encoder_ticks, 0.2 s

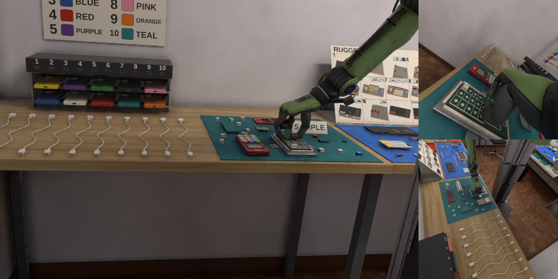R joints -54 50 96 12 34, 206 -374 24, 20 4 -98, 92 32 20, 4, tips 18 33 107, 19 59 108, 6 45 65, -10 42 57. Torso joints 819. Base. Camera 243 720 355, 16 -94 -31, -98 -19 7
1433,2612,3135,2181,2439,4,18,33,107,19,59,108,6,45,65,-10,42,57,819,0,0,2048

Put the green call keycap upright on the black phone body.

1433,2613,3133,2183,2439,0,17,35,105,19,54,106,6,45,65,-10,41,58,818,0,0,2048
